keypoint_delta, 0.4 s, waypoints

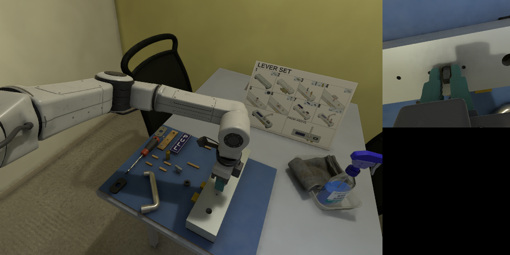R 127 563 390, 0 100 0, -45 0 -89, 15. Base. Camera 1415, 4 65 76, 100 -6 0

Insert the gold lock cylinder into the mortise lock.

R470470530507500513493500487 B500500500
